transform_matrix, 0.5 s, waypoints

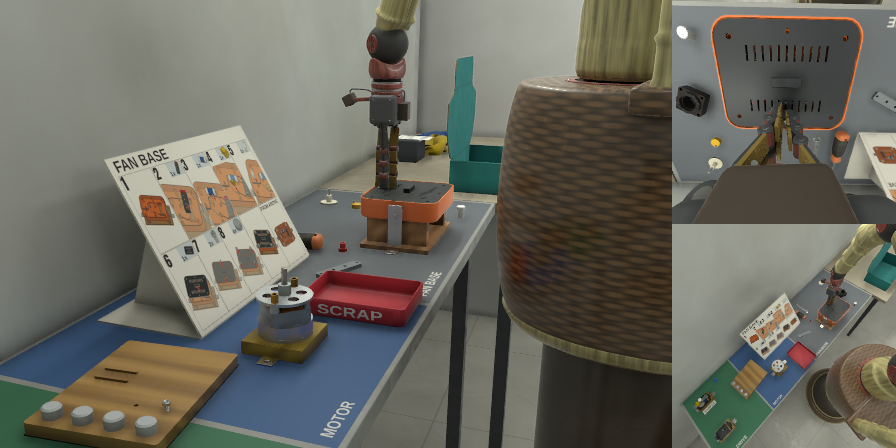R 532 -264 118, 0 0 -100, -23 97 0, 4. Base. Camera -88 995 414, 49 -83 -27, -86 -51 0
matrix: -0.973 -0.232 -0.002 0.532 -0.232 0.973 -0.003 -0.264 0.002 -0.003 -1.000 0.118; gripper: 0.004
base: 0.000 0.000 0.000

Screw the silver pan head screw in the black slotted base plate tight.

matrix: -0.970 -0.243 0.005 0.535 -0.243 0.970 0.003 -0.261 -0.006 0.002 -1.000 0.117; gripper: 0.014
